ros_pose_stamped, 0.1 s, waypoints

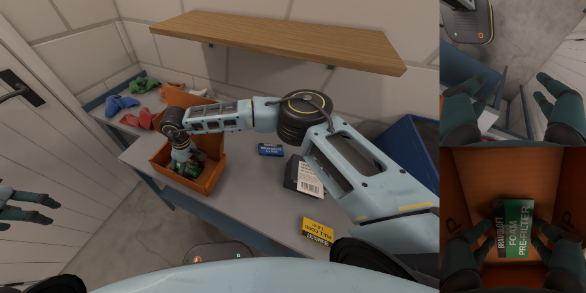R 431 84 22, 0 0 -100, -82 57 0, 65, tips 19 -40 130, 19 41 131, -19 40 131, -19 -40 131. L 259 438 136, 0 0 -100, -3 100 0, 74, tips 19 45 131, 19 -45 131, -19 -44 131, -19 45 131. Base. Head -6 52. Camera 127 -5 514, 61 -7 -79, -10 -99 0
right_pose: {position: {x: 0.4312, y: 0.0840, z: 0.0216}, orientation: {x: 0.466, y: -0.885, z: -0.001, w: 0.000}}
right_gripper: {position: 0.0653}
right_thumb: {thumb_x: 0.0186, thumb_y: -0.0402, thumb_z: 0.1305}
right_index: {index_x: 0.0186, index_y: 0.0413, index_z: 0.1309}
right_middle: {middle_x: -0.0186, middle_y: 0.0405, middle_z: 0.1309}
right_ring: {ring_x: -0.0186, ring_y: -0.0399, ring_z: 0.1310}
left_pose: {position: {x: 0.2595, y: 0.4385, z: 0.1359}, orientation: {x: 0.014, y: -1.000, z: -0.001, w: 0.001}}
left_gripper: {position: 0.0739}
left_thumb: {thumb_x: 0.0186, thumb_y: 0.0451, thumb_z: 0.1307}
left_index: {index_x: 0.0186, index_y: -0.0449, index_z: 0.1313}
left_middle: {middle_x: -0.0186, middle_y: -0.0442, middle_z: 0.1312}
left_ring: {ring_x: -0.0186, ring_y: 0.0447, ring_z: 0.1311}
base: {forward: 0.0000, left: 0.0000, turn_left: 0.000}
head: {pan: -0.105, tilt: 0.908}

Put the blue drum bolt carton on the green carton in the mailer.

right_pose: {position: {x: 0.4242, y: 0.0849, z: 0.0896}, orientation: {x: 0.466, y: -0.885, z: 0.000, w: 0.000}}
right_gripper: {position: 0.0655}
right_thumb: {thumb_x: 0.0187, thumb_y: -0.0410, thumb_z: 0.1305}
right_index: {index_x: 0.0186, index_y: 0.0411, index_z: 0.1309}
right_ring: {ring_x: -0.0186, ring_y: -0.0411, ring_z: 0.1310}
left_pose: {position: {x: 0.2593, y: 0.4383, z: 0.1360}, orientation: {x: 0.013, y: -1.000, z: 0.000, w: 0.001}}
left_gripper: {position: 0.0733}
left_thumb: {thumb_x: 0.0186, thumb_y: 0.0443, thumb_z: 0.1316}
left_index: {index_x: 0.0186, index_y: -0.0450, index_z: 0.1313}
left_middle: {middle_x: -0.0186, middle_y: -0.0435, middle_z: 0.1312}
base: {forward: 0.0002, left: -0.0003, turn_left: 0.000}
head: {pan: -0.093, tilt: 0.893}
